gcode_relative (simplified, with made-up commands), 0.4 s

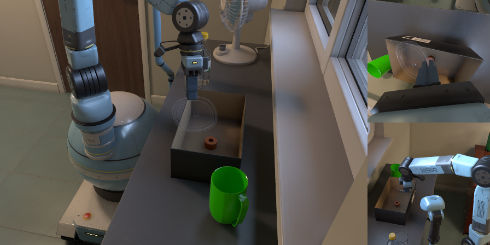R 380 460 178, 24 8 -97, -91 -32 -25, 5. Camera 1160 586 693, -77 -15 -62, -20 98 1

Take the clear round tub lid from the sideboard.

G91 G1 X-85.7 Y30.7 Z-14.3 A0.7 B-2.8 C-10.2 S0.0
